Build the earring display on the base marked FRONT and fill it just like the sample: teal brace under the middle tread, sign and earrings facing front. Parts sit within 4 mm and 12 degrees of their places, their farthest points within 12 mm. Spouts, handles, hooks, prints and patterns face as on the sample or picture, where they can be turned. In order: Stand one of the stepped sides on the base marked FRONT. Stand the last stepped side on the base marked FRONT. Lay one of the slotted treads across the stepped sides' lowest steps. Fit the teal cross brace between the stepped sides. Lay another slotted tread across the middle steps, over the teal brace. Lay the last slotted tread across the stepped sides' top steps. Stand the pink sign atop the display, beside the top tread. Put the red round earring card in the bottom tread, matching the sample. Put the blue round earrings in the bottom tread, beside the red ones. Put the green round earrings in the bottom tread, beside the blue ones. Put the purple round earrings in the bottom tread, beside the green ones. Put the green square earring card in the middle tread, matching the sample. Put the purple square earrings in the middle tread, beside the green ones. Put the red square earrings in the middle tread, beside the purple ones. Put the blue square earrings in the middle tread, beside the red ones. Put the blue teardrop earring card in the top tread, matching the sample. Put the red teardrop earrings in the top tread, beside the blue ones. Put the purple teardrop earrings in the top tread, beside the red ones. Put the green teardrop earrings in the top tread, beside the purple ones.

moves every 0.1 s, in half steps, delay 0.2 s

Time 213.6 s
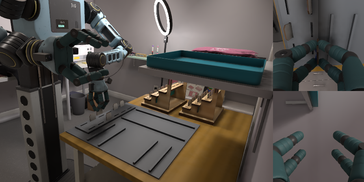C518 R485512352597501474500400499047t518468631i519532631m481532631r481468631e363478372 L470585459505600494582492444000t519505631i519491630m481492631r481506631e488524539

L613484608
L608486611499502498500
L606486613
L605486615499502496500e496444600
L605486617497502495500e489442592
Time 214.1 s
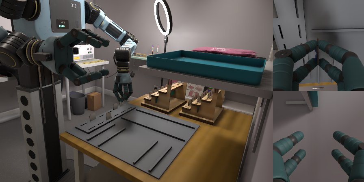C518 R485512353597500474500400499047t518468631i519532631m481532631r481468631e363478372 L496581482503600492582493443000t519505631i519491630m481492631r481506631e492514564

L603486616498502493500
L603486616496502491500
L603488616497502489500
L603488616497502487500
L599492609497502487500
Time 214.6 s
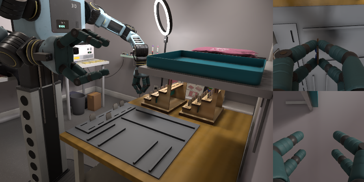C518 R485512353597501474500400500047t518468631i519532631m481532631r481468631e363479372 L519578507508599490580488442000t519505631i519491630m481492631r481506631e488502584

L589496596497502487500
L569506577499502489500
L547514551498502491500t500491496i500515492r500486492
L524516527500502494500
hold
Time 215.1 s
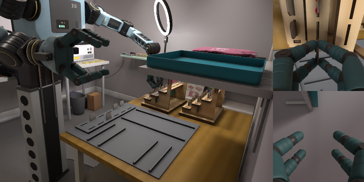C518 R485512353597501474500400500047t518468631i519532631m481532631r481468631e363479372 L539578529516598487578480441000t519505631i519491630m481492631r481506631e484498590

hold
hold
hold
hold
hold
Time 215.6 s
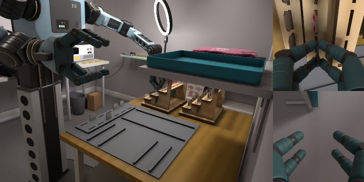C518 R485512353596501474500400500047t518468631i519532631m481532631r481468631e363479372 L541579531518598487577478440000t519505631i519492630m481492631r481506630e483498591

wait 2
L496500501
L495502503
L495504503
L495506505
L497508503
L497510503
L500510502502498500500
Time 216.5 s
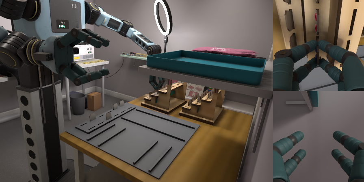C518 R485512353596501474500400500047t518468631i519532631m481532631r481468631e363479372 L541581531518598487577478440000t519505631i519492630m481492631r481506630e483498591

L500510500503498503500
L500508498503500503500
L501508496503500505500
L500510498503500505500
hold
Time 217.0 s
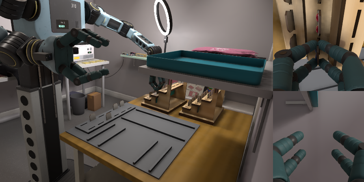C518 R485512353596500474500400500047t518468631i519532631m481532631r481468631e363479372 L541582531516598489578481440000t519505631i519492630m481493631r481507630e484499589

L500500502499500498500
hold
hold
hold
hold
